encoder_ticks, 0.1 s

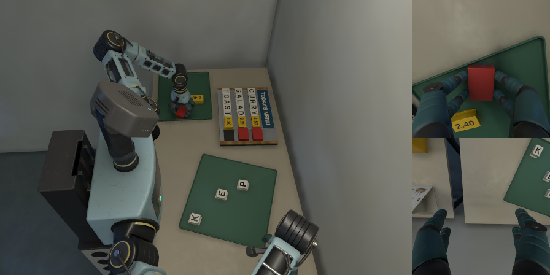R joints 121 60 -96 106 111 -106 -42, 427 -261 302, 0 0 -100, 0 100 0, 112, tips 19 -66 131, 19 66 131, -19 66 131, -19 -66 131. L joints 52 125 -91 120 93 -51 -30, 198 531 25, 0 0 -100, -92 40 0, 42, tips 19 29 131, 19 -29 131, -19 -29 132, -19 29 132. Torso joints 684. Base. Camera 225 -491 1162, 5 60 -80, 100 -8 0
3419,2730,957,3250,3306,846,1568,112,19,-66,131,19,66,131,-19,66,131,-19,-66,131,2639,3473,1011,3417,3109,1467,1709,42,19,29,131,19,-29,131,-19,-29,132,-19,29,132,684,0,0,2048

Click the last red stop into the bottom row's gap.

3419,2729,957,3250,3306,846,1568,112,19,-66,131,19,66,131,-19,66,131,-19,-66,131,2639,3473,1012,3417,3110,1467,1709,25,19,21,129,19,-16,128,-19,-16,129,-19,16,129,684,0,0,2048
